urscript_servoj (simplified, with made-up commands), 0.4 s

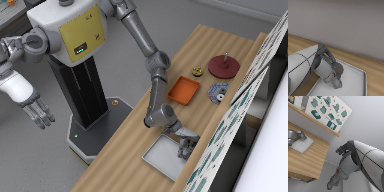R joints 59 116 -29 110 -71 77 -156, 443 -411 495, 0 0 -100, 100 0 0, 104, tips 9 -10 133, 25 112 135, 7 113 135, -11 113 131. L joints 48 6 -51 68 -5 -71 125, 793 -41 54, 45 -44 -78, -67 -74 3, 28, tips 15 -20 123, 17 -80 124, 7 -48 70, -11 -46 62. Torso joints 730. Base. Camera 1070 -522 1187, -46 41 -78, 73 68 -7
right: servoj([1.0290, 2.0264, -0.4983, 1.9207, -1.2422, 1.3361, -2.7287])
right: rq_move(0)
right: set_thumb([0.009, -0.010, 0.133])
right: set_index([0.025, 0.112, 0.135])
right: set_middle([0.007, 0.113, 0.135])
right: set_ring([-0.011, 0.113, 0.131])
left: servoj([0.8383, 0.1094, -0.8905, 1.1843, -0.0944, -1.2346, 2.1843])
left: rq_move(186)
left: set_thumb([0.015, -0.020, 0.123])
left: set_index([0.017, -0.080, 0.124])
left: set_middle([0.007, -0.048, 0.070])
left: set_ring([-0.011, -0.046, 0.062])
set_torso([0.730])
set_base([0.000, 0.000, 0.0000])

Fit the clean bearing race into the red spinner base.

right: servoj([1.0290, 2.0274, -0.4990, 1.9186, -1.2414, 1.3360, -2.7316])
left: servoj([0.6927, 0.3232, -0.8223, 1.5358, -0.0394, -1.2916, 2.0551])
left: rq_move(223)
left: set_thumb([0.015, -0.033, 0.120])
left: set_index([0.019, -0.067, 0.120])
left: set_middle([0.007, -0.049, 0.068])
left: set_ring([-0.011, -0.046, 0.061])
set_base([0.000, 0.000, -0.0002])
